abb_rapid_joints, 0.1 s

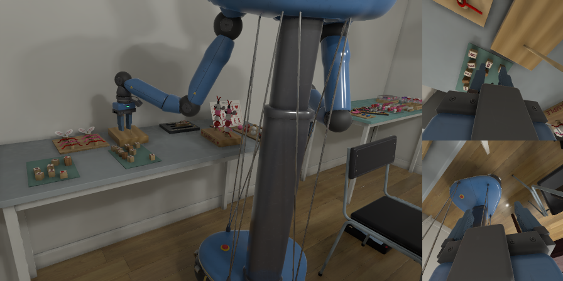R joints 0 -35 142 0 -107 0, 219 -215 93, 0 0 -100, 0 -100 0, 94. L joints 75 18 95 0 -111 -27, 200 657 107, 1 2 -100, 74 -68 0, 32. Torso joints 692. Base. Camera -1075 375 512, 94 -10 -34, -8 -99 6
T_ROB_R: MoveAbsJ [0.2,-34.5,141.9,0.2,-107.3,-0.2], vmax, fine, tool0;
T_ROB_R: g_MoveTo 94.0;
T_ROB_L: MoveAbsJ [75.0,17.6,95.2,0.5,-111.4,-27.5], vmax, fine, tool0;
T_ROB_L: g_MoveTo 32.1;
Set_torso [692.3];
Set_base [0.0,0.0,0.0];

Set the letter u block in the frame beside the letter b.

T_ROB_R: MoveAbsJ [0.3,-34.5,141.9,0.1,-107.3,-0.3], vmax, fine, tool0;
T_ROB_L: MoveAbsJ [78.8,21.7,85.6,0.0,-107.8,-38.0], vmax, fine, tool0;
Set_base [0.0,0.1,0.0];
